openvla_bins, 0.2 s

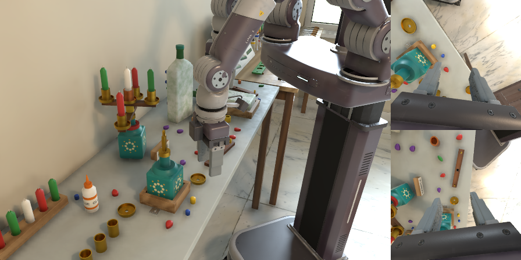R 77 -145 1056, -2 87 49, 98 12 -16, 55. L 33 79 827, -1 87 49, 39 46 -80, 55. Base. Camera 659, 2 -87 -49

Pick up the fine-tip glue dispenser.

132 136 111 130 74 99 149 106 139 121 127 127 130 149 128 128 128
